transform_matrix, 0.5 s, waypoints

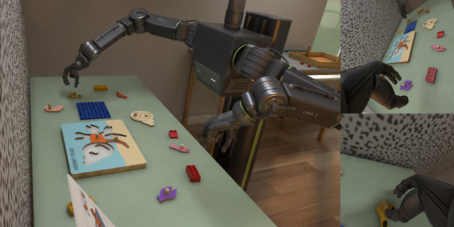R 581 -420 69, 0 -1 -100, 69 -72 1, 35, tips 13 15 105, 20 63 106, 6 63 106, -8 34 55, -18 33 50. L 299 372 182, 0 0 -100, -72 70 0, 35, tips 13 -16 105, 20 -63 105, 5 -63 105, -8 -34 55, -18 -33 49. Base. Camera 720 911 573, -41 -81 -42, -91 40 12
right matrix: 0.725 0.689 0.005 0.581 0.689 -0.725 -0.008 -0.420 -0.002 0.009 -1.000 0.069; gripper: 0.035; thumb: 0.013 0.015 0.105; index: 0.020 0.063 0.106; middle: 0.006 0.063 0.106; ring: -0.008 0.034 0.055; little: -0.018 0.033 0.050
left matrix: -0.696 -0.718 -0.004 0.299 -0.718 0.696 -0.001 0.372 0.003 0.002 -1.000 0.182; gripper: 0.035; thumb: 0.013 -0.016 0.105; index: 0.020 -0.063 0.105; middle: 0.005 -0.063 0.105; ring: -0.008 -0.034 0.055; little: -0.018 -0.033 0.049
base: 0.000 0.000 0.000

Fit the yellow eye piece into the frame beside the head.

right matrix: 0.725 0.689 0.005 0.580 0.689 -0.725 -0.008 -0.421 -0.002 0.009 -1.000 0.044; gripper: 0.022; thumb: 0.013 0.021 0.105; index: 0.020 0.057 0.106; middle: 0.006 0.057 0.106; little: -0.018 0.033 0.049
left matrix: -0.696 -0.718 -0.003 0.299 -0.718 0.696 -0.001 0.372 0.002 0.002 -1.000 0.182; gripper: 0.034; middle: 0.005 -0.062 0.105; ring: -0.008 -0.034 0.056
